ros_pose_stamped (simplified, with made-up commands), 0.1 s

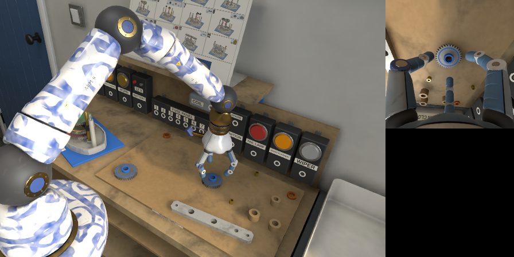R 544 -160 65, 2 2 -100, 96 -29 1, 70, tips 0 -43 146, 37 22 147, -38 22 147. Base. Camera -122 -467 685, 72 43 -55, 54 -84 7
pose: {position: {x: 0.5438, y: -0.1600, z: 0.0652}, orientation: {x: -0.803, y: -0.596, z: -0.015, w: 0.003}}
gripper: {position: 0.0703}
thumb: {thumb_x: 0.0000, thumb_y: -0.0429, thumb_z: 0.1464}
index: {index_x: 0.0374, index_y: 0.0216, index_z: 0.1466}
middle: {middle_x: -0.0376, middle_y: 0.0216, middle_z: 0.1468}
base: {forward: 0.0000, left: 0.0000, turn_left: 0.000}

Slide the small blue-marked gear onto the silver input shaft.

pose: {position: {x: 0.5445, y: -0.1608, z: 0.0589}, orientation: {x: -0.803, y: -0.596, z: -0.003, w: -0.001}}
gripper: {position: 0.0706}
thumb: {thumb_x: 0.0000, thumb_y: -0.0423, thumb_z: 0.1467}
index: {index_x: 0.0373, index_y: 0.0211, index_z: 0.1467}
middle: {middle_x: -0.0380, middle_y: 0.0210, middle_z: 0.1461}
base: {forward: 0.0000, left: -0.0002, turn_left: 0.000}
